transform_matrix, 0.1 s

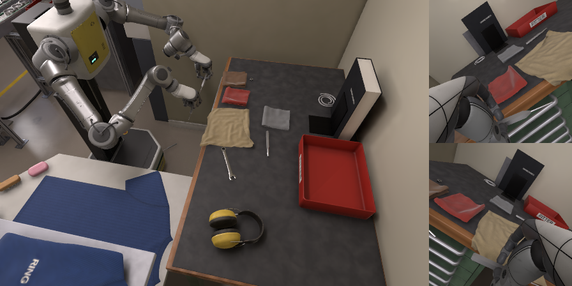R 653 -152 993, 9 10 -99, 100 -1 9, 0, tips 17 37 122, 20 60 123, 7 48 69, -11 46 62. L 664 69 992, 9 -6 -99, -99 6 -9, 0, tips 18 -39 122, 19 -61 124, 7 -48 69, -11 -47 60. Base. Camera 924 -1001 1820, -12 61 -78, 98 18 -1
right matrix: 0.003 0.996 0.088 0.653 0.994 -0.012 0.104 -0.152 0.105 0.088 -0.991 0.993; gripper: 0.000; thumb: 0.017 0.037 0.122; index: 0.020 0.060 0.123; middle: 0.007 0.048 0.069; ring: -0.011 0.046 0.062
left matrix: -0.067 -0.994 0.086 0.664 -0.996 0.062 -0.057 0.069 0.052 -0.090 -0.995 0.992; gripper: 0.000; thumb: 0.018 -0.039 0.122; index: 0.019 -0.061 0.124; middle: 0.007 -0.048 0.069; ring: -0.011 -0.047 0.060
base: 0.000 0.000 0.000

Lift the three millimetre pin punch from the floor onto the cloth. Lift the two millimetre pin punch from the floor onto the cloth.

right matrix: 0.004 0.996 0.088 0.653 0.995 -0.013 0.104 -0.153 0.105 0.087 -0.991 0.993; thumb: 0.017 0.041 0.121; index: 0.020 0.055 0.121; middle: 0.007 0.048 0.070
left matrix: -0.066 -0.994 0.088 0.664 -0.996 0.062 -0.058 0.069 0.052 -0.092 -0.994 0.992; thumb: 0.016 -0.046 0.120; index: 0.020 -0.057 0.122; middle: 0.007 -0.048 0.068; ring: -0.011 -0.047 0.061
